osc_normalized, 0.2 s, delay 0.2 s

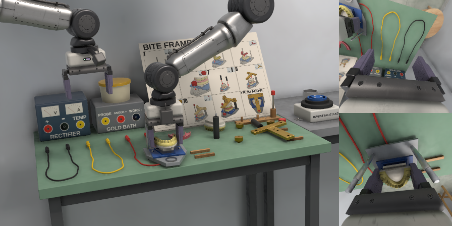R -33 2 899, 0 0 -100, -10 -99 0, 66. L -7 190 1054, 0 0 -100, 0 100 0, 94. Base. Camera -1326 369 1337, 93 -27 -26, -30 -95 -6

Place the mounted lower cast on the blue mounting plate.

[0.002, -0.001, -0.025, 0.000, 0.000, 0.000, -0.21, 0.000, 0.000, 0.000, 0.000, 0.000, 0.000, -1.00, 0.000, 0.000, 0.000]
